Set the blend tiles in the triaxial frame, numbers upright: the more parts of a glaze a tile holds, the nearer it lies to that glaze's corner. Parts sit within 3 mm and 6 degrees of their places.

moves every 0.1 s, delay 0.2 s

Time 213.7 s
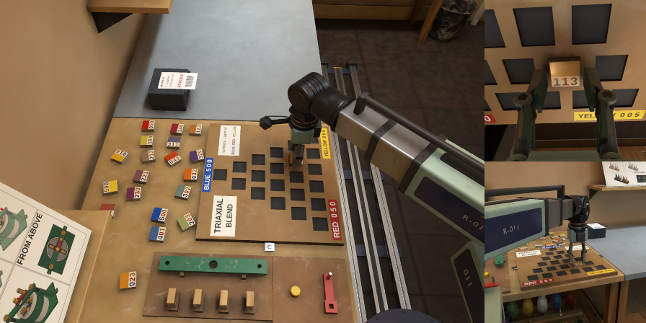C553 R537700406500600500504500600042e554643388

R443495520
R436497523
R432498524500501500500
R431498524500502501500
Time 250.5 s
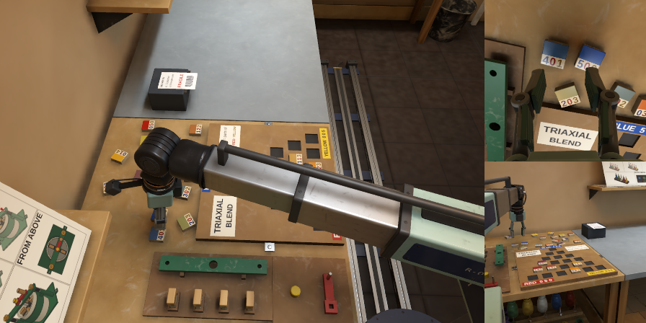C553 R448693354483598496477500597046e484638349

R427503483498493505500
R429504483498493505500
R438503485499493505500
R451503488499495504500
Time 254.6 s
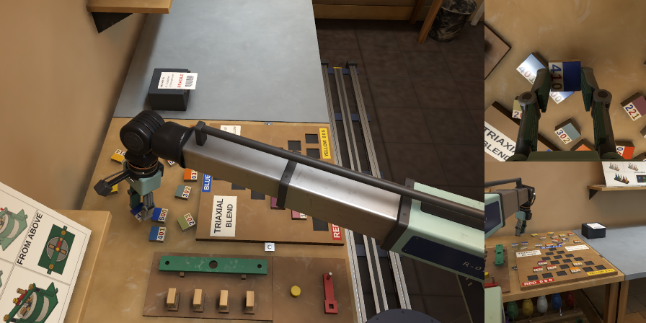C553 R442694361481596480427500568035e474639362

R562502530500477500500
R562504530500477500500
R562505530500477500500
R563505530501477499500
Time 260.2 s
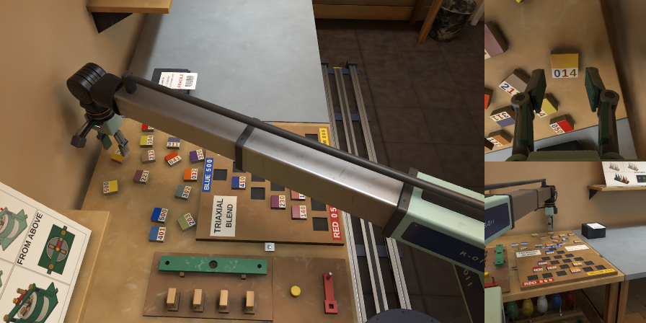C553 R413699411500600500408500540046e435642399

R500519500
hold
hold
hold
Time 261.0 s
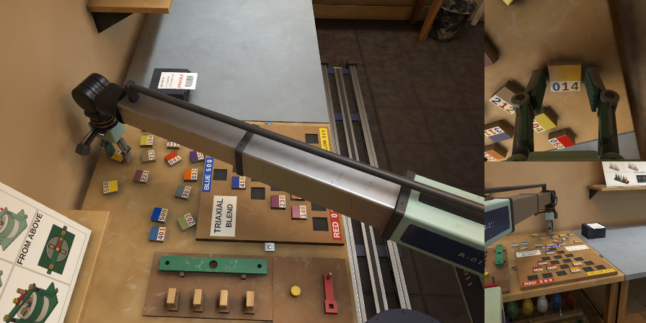C553 R413707411500600500408500540045e435649399

hold
hold
R500490500500500500491
R501479500
R505469500500501500500
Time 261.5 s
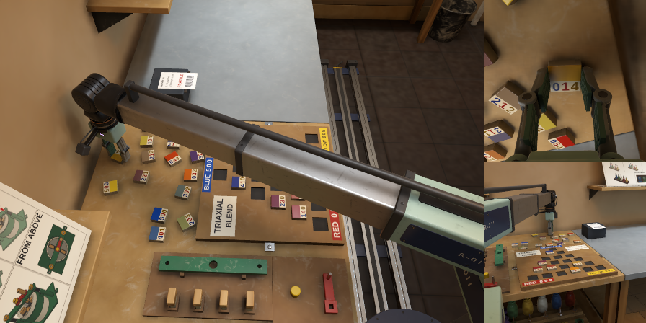C553 R413707411500600500408500540035e435649400

R513468500500503500500
R528476500500507500500
R545486500500511500500
R559494501500515500500
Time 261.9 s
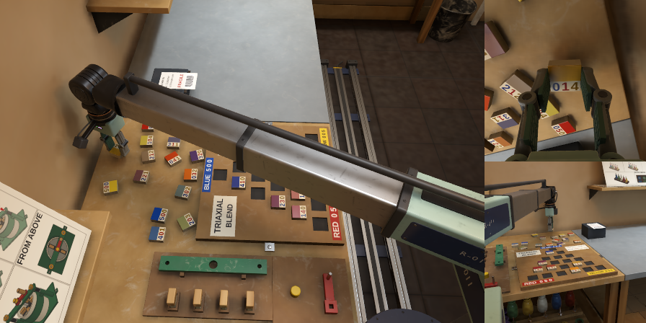C553 R414699411500600500409500541035e436642399

R567497501500517500500
R570497502500517499500
R571498501500518499500
R571498501500518499500
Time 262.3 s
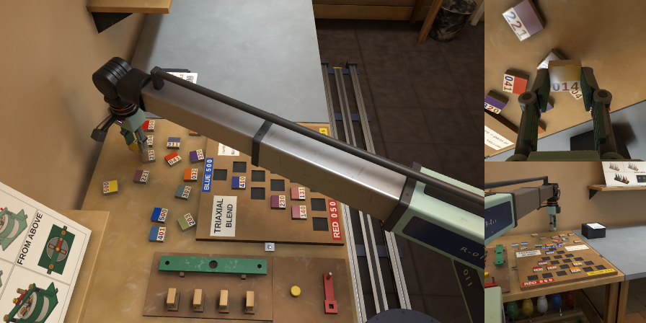C553 R431695411500600500416499554035e453638399

R572499501500518500500
R572499501500517500500
R572499502500518500500
R571500502500518500500
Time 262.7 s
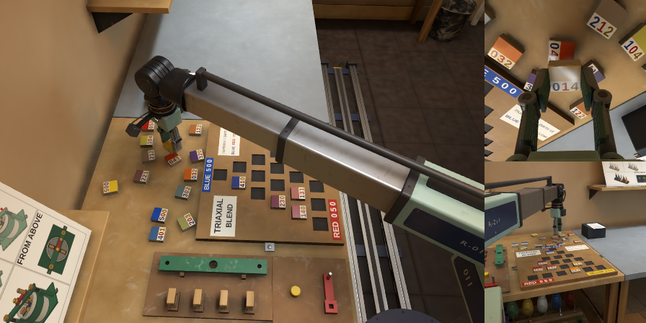C553 R454694411500600500429500570035e476638398

R572500502500518500500
R571501501500518499500
R572501501500518499500
R571502501499518499500
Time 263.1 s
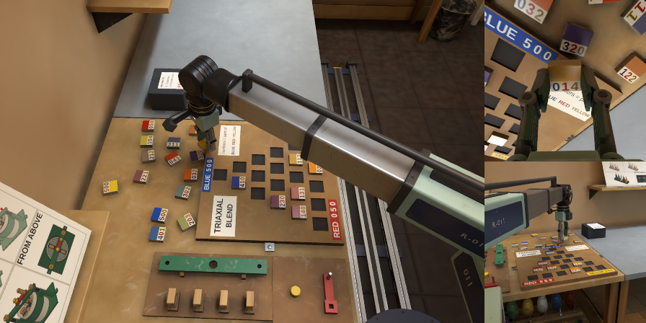C553 R478694412499600500444499583035e499638397

R572503501500517500500
R572503501500517500500
R571504501500518500500
R571504501500518499500
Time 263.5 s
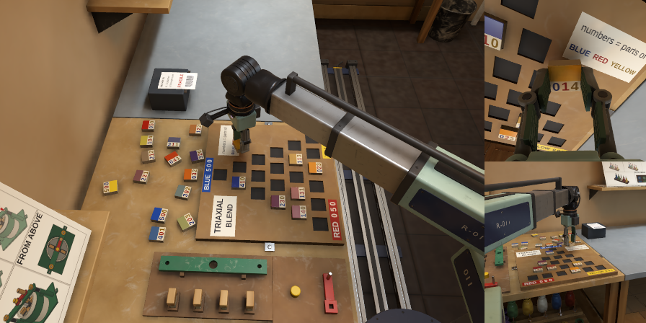C553 R502695412500600500463500593035e521638396

R571505501500518499500
R572505501500518499500
R570505501500517500500
R561504501500515500500
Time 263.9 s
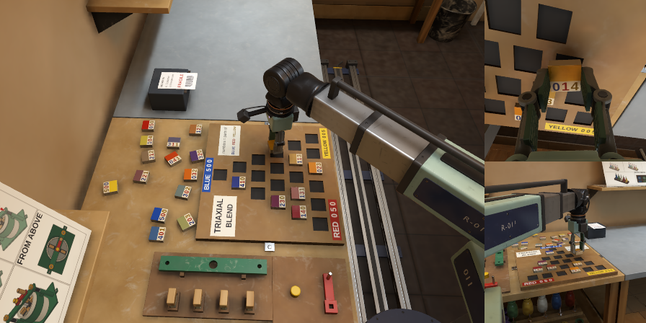C553 R526696412500600500482500598035e543639394

R549503500500512499500
R530502500500508499500
hold
hold
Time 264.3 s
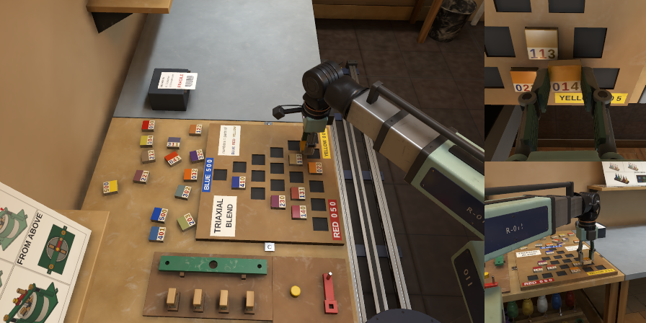C553 R547698413499600500500500600035e562641393

hold
hold
R501508500
R501516500
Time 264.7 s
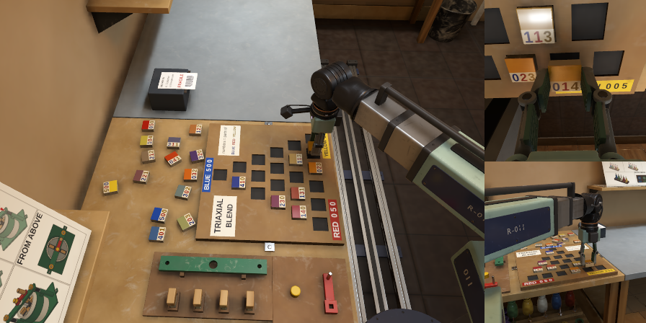C553 R550698413500600500504500600035e565641393

R501518500
R500515500
R500509500
R500505500500500500510
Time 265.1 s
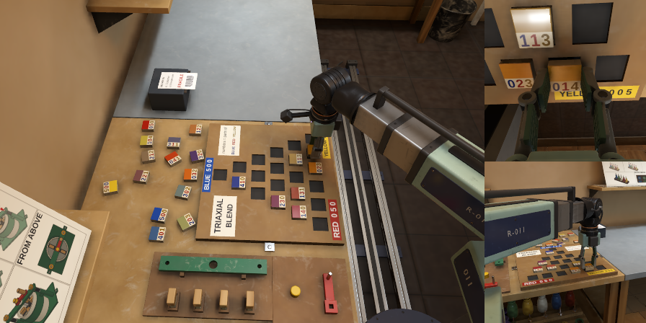C553 R551702413500600500504500600035e565644393

R500501500500500500507
hold
R500500500
hold
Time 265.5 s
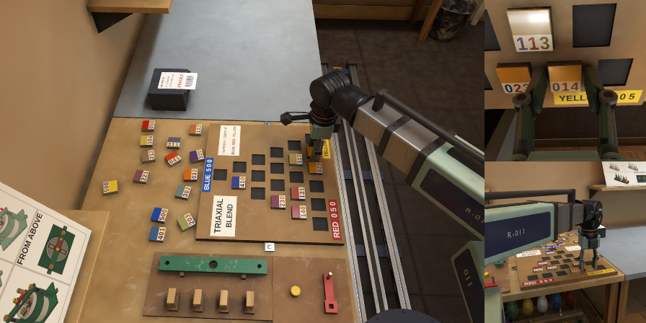C553 R551704413500600500504500600045e565646393

hold
R500492500
R499485500
R495478501
R489478502500500500504
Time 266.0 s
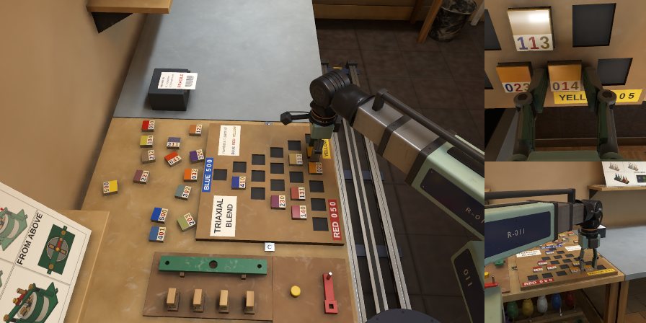C553 R551703413500600500504500600042e565646393

R473483506500499500500
R457490510
R442495513
R435498515500499500500
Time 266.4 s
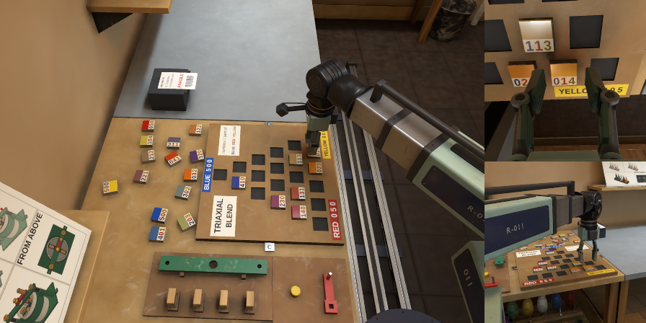C553 R546696414500600500503500600046e563640393

R431498515
R431498515
R430498516500499501500
R430499515
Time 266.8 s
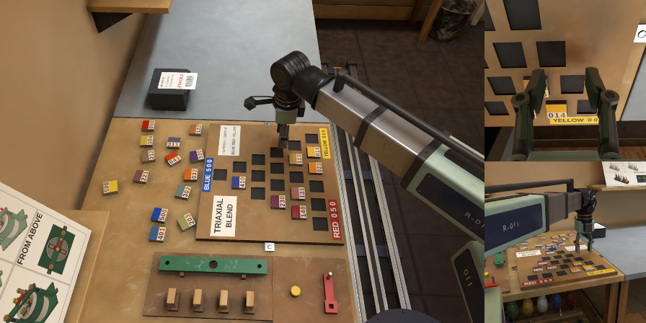C553 R525695419500600500502500600046e544639399

R430499515
R430500515500499500500
R431501516
R431502516500499500500
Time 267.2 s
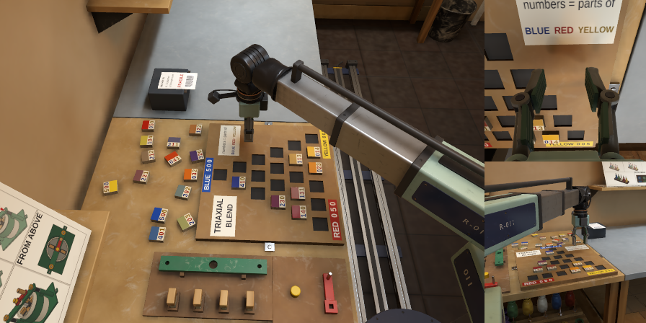C553 R501695424500600500502500600046e522638406

R431502515
R430503515500499501500
R430503515
R430504515500499501500
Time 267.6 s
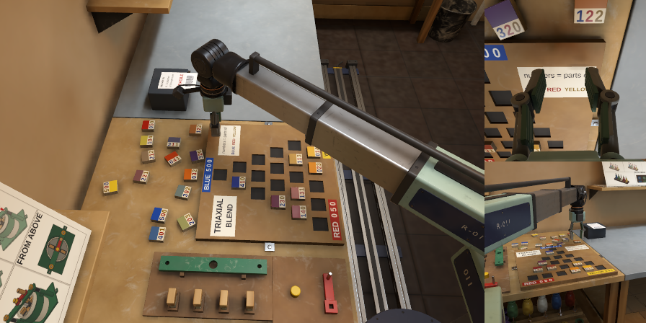C553 R479695429501600500500500600046e500639412

R431505516500499500500
R431505515
R431506516500499500500
R432506515
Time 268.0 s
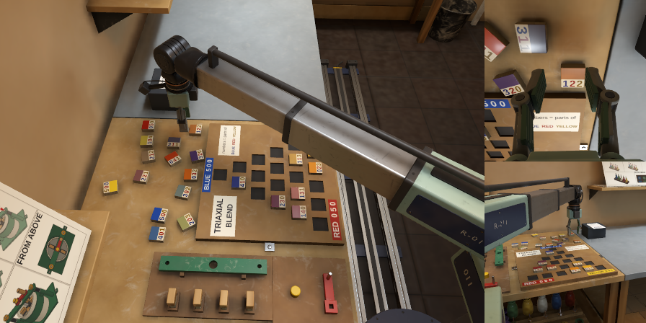C553 R455697434500600500499500600046e478640419

R440505513500499501500
R452504510
R471502507
hold
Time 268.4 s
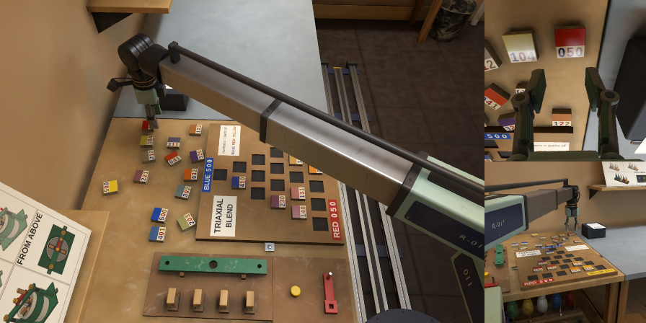C553 R434699439500600500498501600046e456641424

hold
hold
hold
R500511500
R500520499
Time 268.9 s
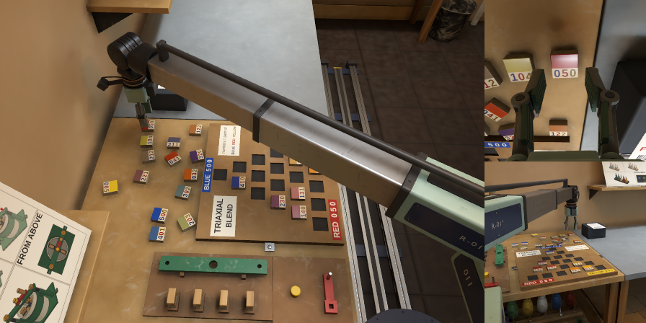C553 R429699440500600500498500600046e449642426

R500524499
R499519500
R500510500
R500505500
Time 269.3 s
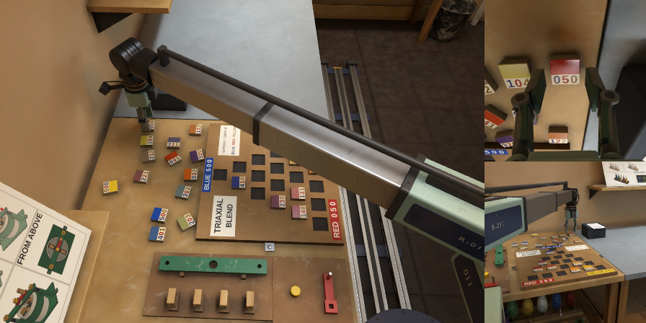C553 R429704440500600500498500600046e449646426

hold
R500500500500499500481
R500500500
hold
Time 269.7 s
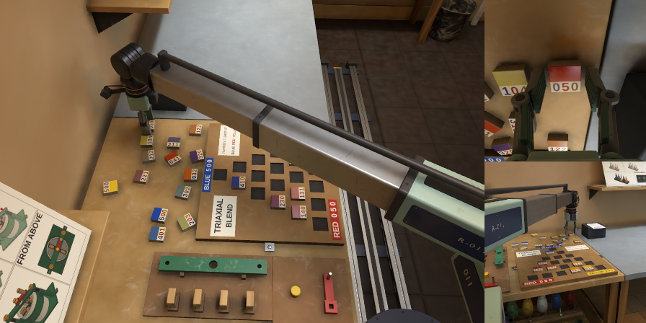C553 R429707440500600500498500600046e449649426

hold
hold
hold
hold
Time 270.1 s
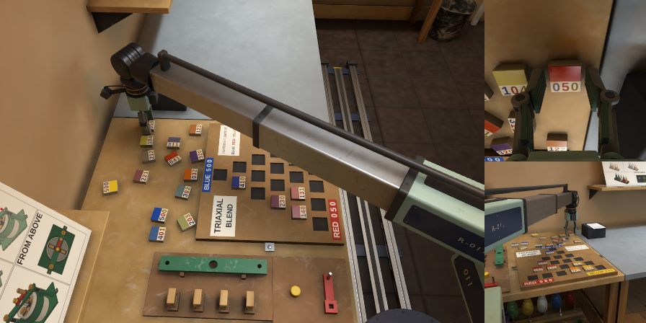C553 R429707440500600500497500600046e449649426

hold
R500500500500501500491
hold
hold
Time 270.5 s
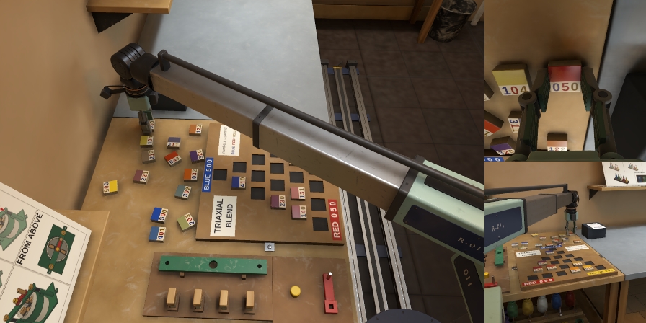C553 R429707440500600500497500600035e449649426

hold
R500490500
R501479500
R504469498
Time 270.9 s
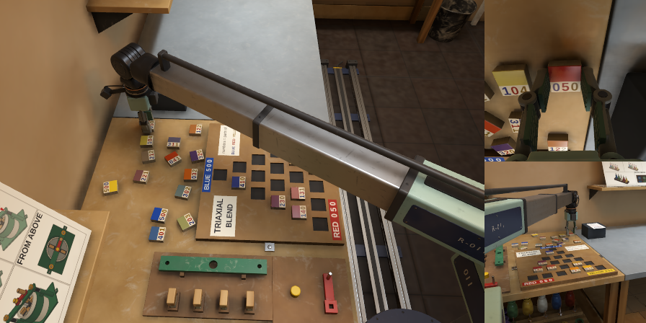C553 R429707440500600500498500600035e449649426

R511468494
R525476487
R539486479
R552494473
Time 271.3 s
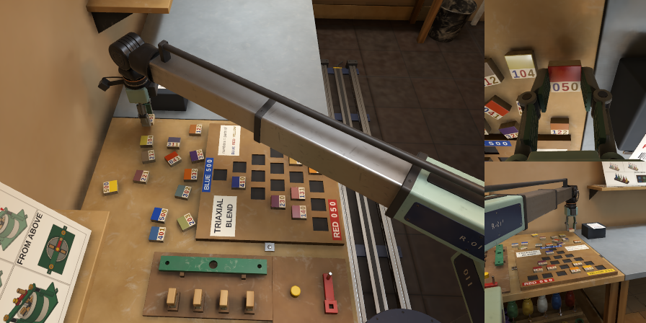C553 R430697439500600500498500600035e450642426

R558497470500501500500
R562497468
R563497468
R563498467500501499500
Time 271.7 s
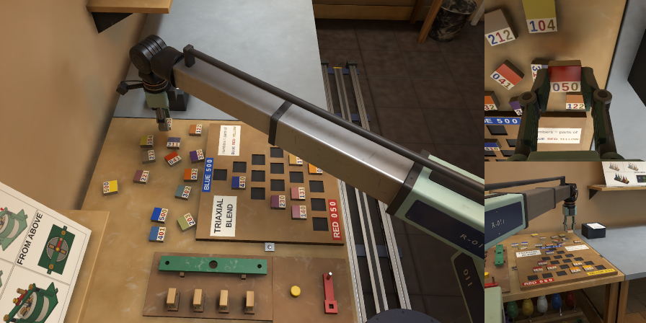C553 R447695431499600500499500600035e465638418

R563498467
R563499467
R563499467500501500500
R563499467
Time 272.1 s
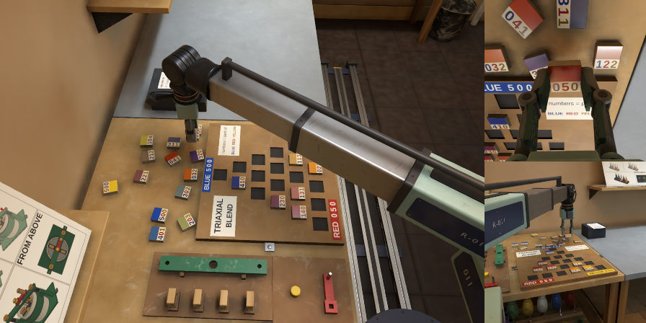C553 R468694420500600500500500600035e485638406

R562500467
R562501467
R563502468500501499500
R563502468
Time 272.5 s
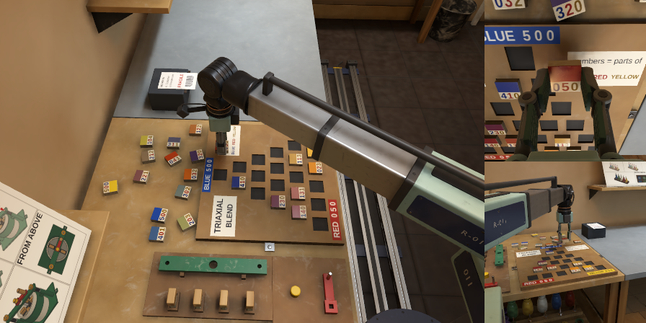C553 R488694408499600500500500600035e506637395

R563502468
R563503467500501500500
R563503467
R563504467
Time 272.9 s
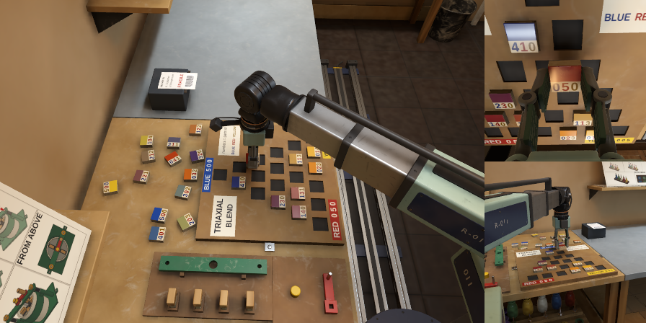C553 R509695398500600500501500600035e526638383

R563504467499501499500
R562505467
R561505468500501499500
R553504472500501500500
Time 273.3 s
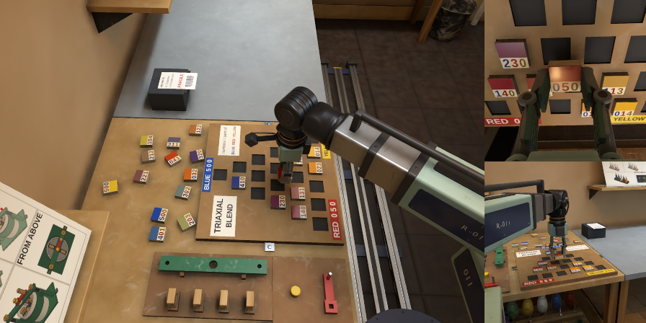C553 R530696387500600500502500600035e547639372

R543503478
R527502486
R513501493
hold
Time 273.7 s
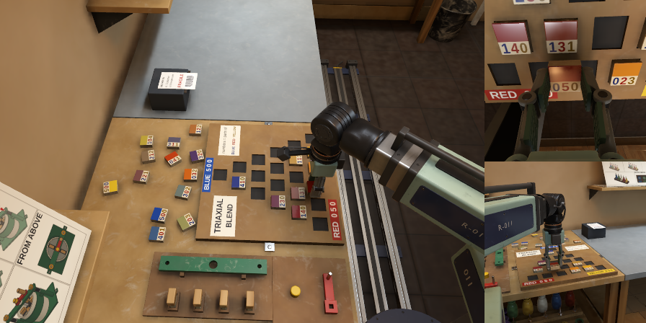C553 R547697378499600500503500600035e565640362

hold
hold
B500504500
B500516500
B500532500
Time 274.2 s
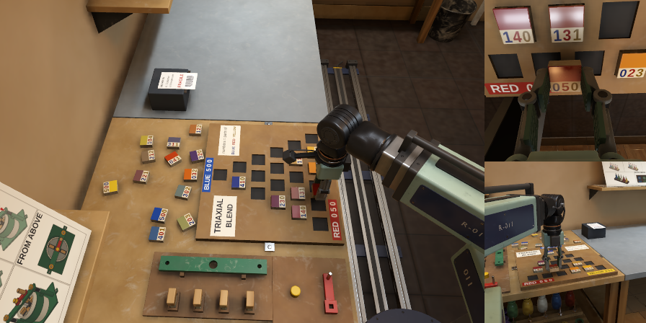C553 R549698377500600500503500600035e568640360

B500543500
B500544500
B501533500
B501516500
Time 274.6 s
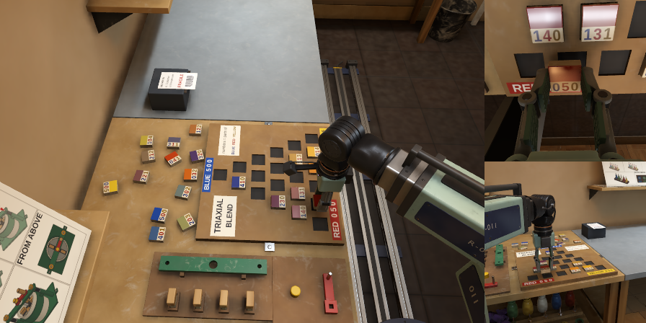C553 R549698366500600500503500600035e567640349

hold
hold
hold
hold
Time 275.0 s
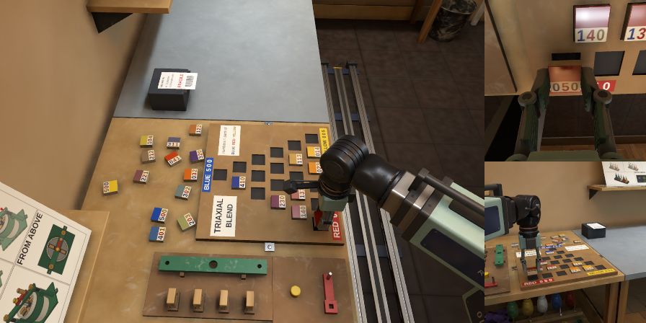C553 R548698357500600500503500600035e567640340

hold
R500509499
R501517498
R501520498
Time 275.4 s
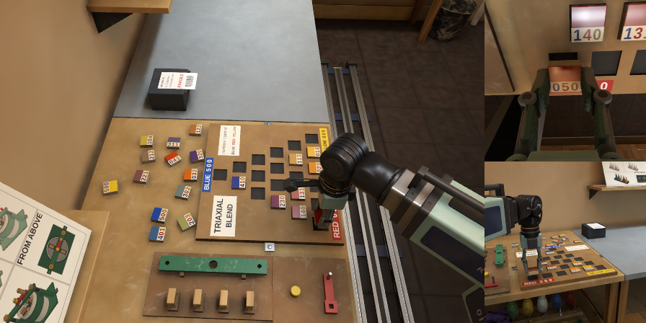C553 R548698357500600500503500600035e567640340

R501515499
R500509499
R500504500500500500510
R500502500500500500507
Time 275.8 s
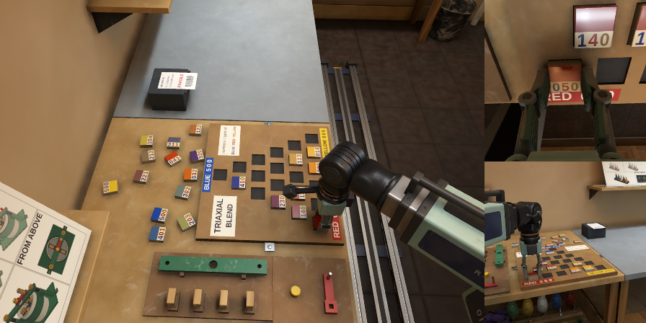C553 R548703356500600500503500600035e567645340

hold
hold
hold
hold
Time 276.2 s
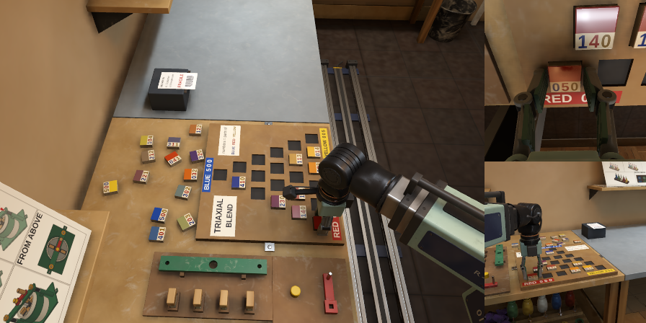C553 R548704356500600500503500600042e567646340

R500492500
R499484500
R495478500500502500500
R488478499500506500504
R472483498500513500500
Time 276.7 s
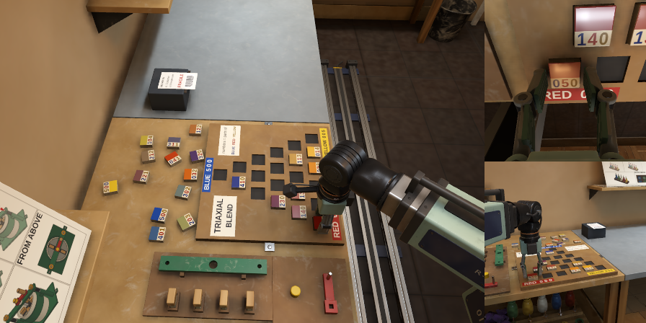C553 R548701356500600500503500600042e567644340

R456490497500520500500
R442495496500526500500
R434497496500530500500
R431497495500532500500
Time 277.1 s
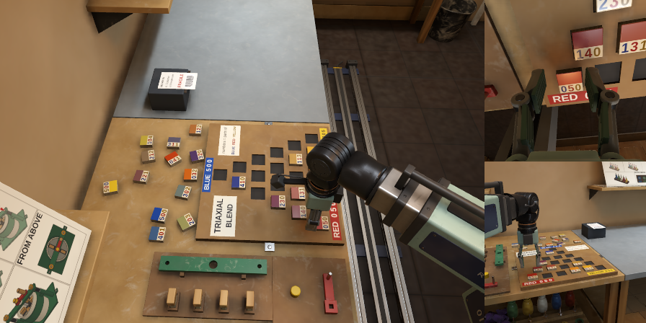C553 R539696356500600500519500598046e560639340

R429498495500532500500
R429499495500532501500
R429500495500532501500
R430501495500533501500
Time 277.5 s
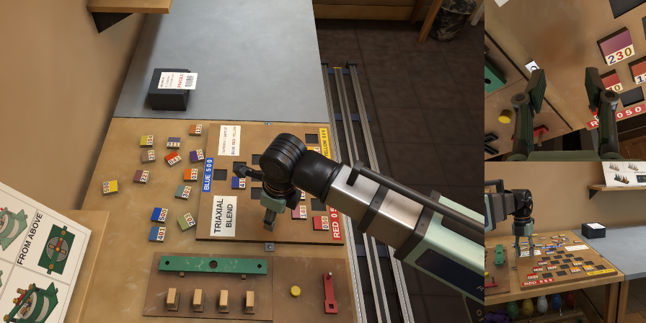C553 R516695354501600500552499585046e539638341

R430502495500533501500
R430503496500533501500
R430504495500532501500
R429505495499532500500
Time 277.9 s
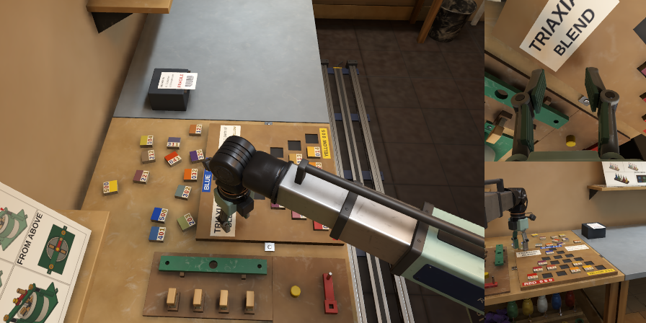C553 R493695353500600501580500560046e517639341

R429505495499532500500
R429506495500532500500
R432507496500532501500
R440506496500528501500
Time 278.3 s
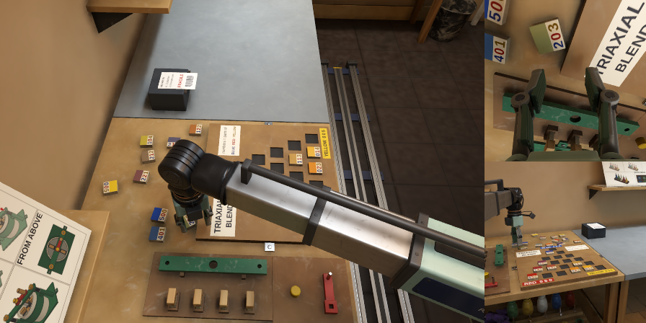C553 R469697352501600500596499527046e495640341

R452505497500522501500
R470503498500514501500
hold
hold
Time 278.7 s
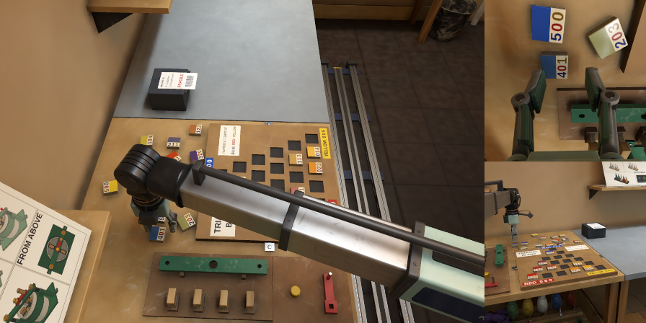C553 R450699350500600500600500497046e475641341

R500500500500500500500
hold
hold
R500510500
R500520500
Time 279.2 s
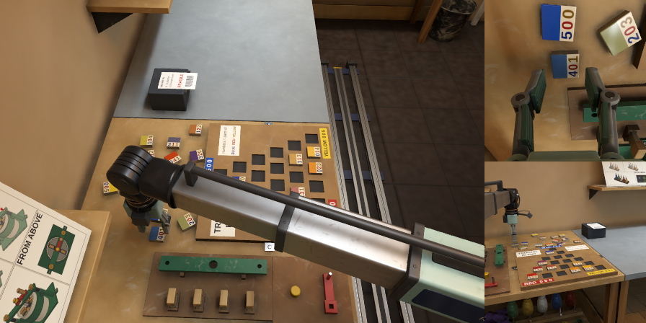C553 R448699350500600500600500493046e471642341

R500523500
R500519500
hold
R500505500
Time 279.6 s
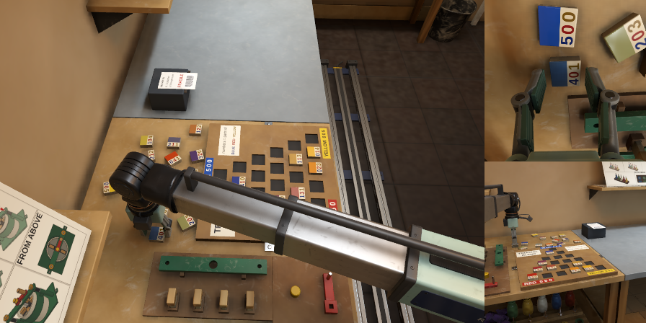C553 R448705350500600500600500493046e471646341

hold
R500500500500500500481
hold
hold
